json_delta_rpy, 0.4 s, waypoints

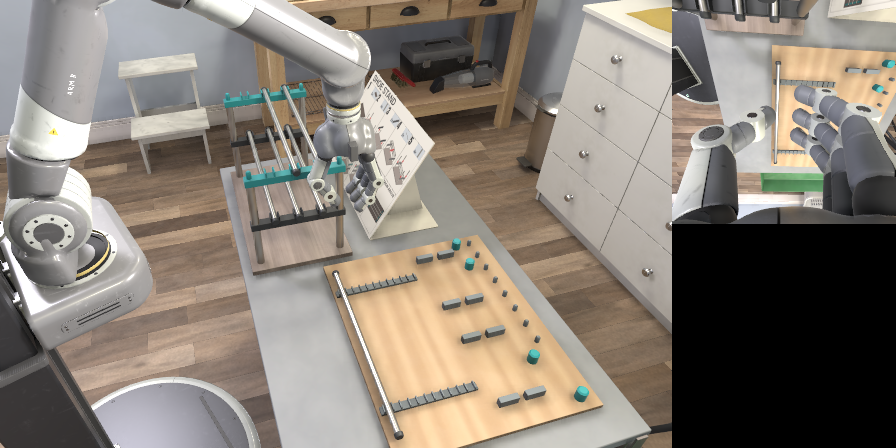R 550 -133 274, 1 0 -100, 94 -35 1, 20, tips 0 -22 175, 30 20 178, 0 21 178, -30 20 178. Base. Camera 49 -799 900, 45 62 -64, 81 -59 -1

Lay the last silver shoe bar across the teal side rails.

{"arm": {"position": {"x": -42.2, "y": -103.8, "z": -90.5}, "rotation": {"roll": 1.0, "pitch": 2.4, "yaw": 0.0}, "grip": 0.12, "thumb": {"thumb_x": 0.0, "thumb_y": -0.2, "thumb_z": 0.0}, "index": {"index_x": 0.0, "index_y": -0.5, "index_z": -0.1}, "middle": {"middle_x": 0.0, "middle_y": -0.8, "middle_z": -0.1}, "ring": {"ring_x": 0.0, "ring_y": -0.4, "ring_z": -0.1}}, "base": {"forward": -0.1, "left": 0.0, "turn_left": 0.0}}
